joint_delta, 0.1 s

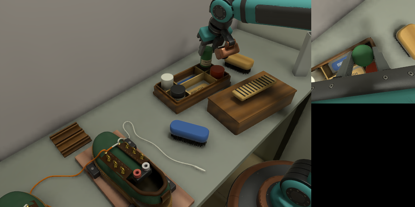R joints 4 -16 115 -11 60 -152, 564 -72 123, 35 -19 -92, -47 -88 0, 44. Camera 128 693 629, 51 -54 -67, -75 -66 -4

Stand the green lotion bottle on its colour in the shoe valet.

R501502526498472505496
